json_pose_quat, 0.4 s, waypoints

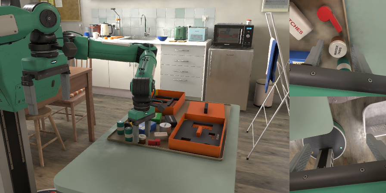R 432 -256 291, 0 0 -100, 0 -100 0, 110. L 529 118 35, 0 0 -100, -35 -94 0, 54. Base. Camera 895 -741 510, -36 88 -31, 93 38 0
{"right": {"position": [0.432, -0.256, 0.291], "rotation": [0.000, -1.000, 0.000, 0.001], "gripper": 0.110}, "left": {"position": [0.529, 0.118, 0.035], "rotation": [0.001, 0.985, -0.175, 0.000], "gripper": 0.054}, "base": [0.000, 0.000, 0.000]}

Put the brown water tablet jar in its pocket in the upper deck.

{"right": {"position": [0.431, -0.256, 0.291]}, "left": {"position": [0.529, 0.118, 0.029], "rotation": [0.002, 0.985, -0.170, 0.001]}, "base": [0.000, 0.000, -0.001]}
